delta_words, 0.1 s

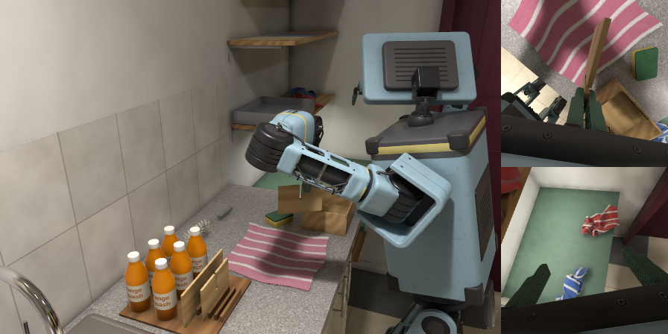R 514 374 1746, 1 79 61, 100 0 -2, 110. L 171 531 1174, 0 100 0, -17 0 99, 5. Base. Camera 1659, -1 36 93, 100 2 0

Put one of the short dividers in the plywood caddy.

R right 0 tipaway 0 L right 30 up 1 away 37 cw 8 close 5 B500500500
